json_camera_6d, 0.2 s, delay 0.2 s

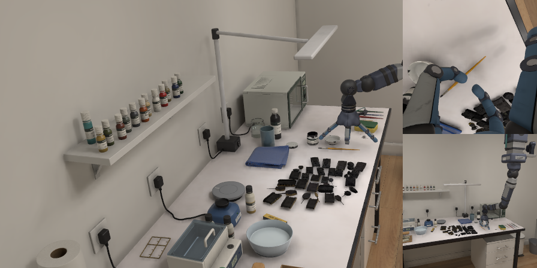R 644 35 2098, 10 91 40, -33 41 -85, 18, tips 0 -18 132, 114 0 129, 0 17 132, -114 0 129. Base. Camera 1731, -13 -91 -40
{"arm": {"position": [0.644, 0.035, 2.098], "rotation": [0.939, 0.048, -0.341, -0.329, 0.412, -0.850], "gripper": 0.018, "thumb": [0.000, -0.018, 0.132], "index": [0.114, 0.000, 0.129], "middle": [0.000, 0.017, 0.132], "ring": [-0.114, 0.000, 0.129]}, "base": [0.000, 0.000, 0.000]}

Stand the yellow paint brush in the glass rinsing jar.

{"arm": {"position": [0.660, 0.056, 2.104], "rotation": [0.942, 0.045, -0.333, -0.321, 0.412, -0.853], "gripper": 0.019, "thumb": [0.000, -0.017, 0.132], "index": [0.114, 0.000, 0.129], "middle": [0.000, 0.017, 0.132], "ring": [-0.114, 0.000, 0.129]}, "base": [0.000, 0.000, 0.000]}
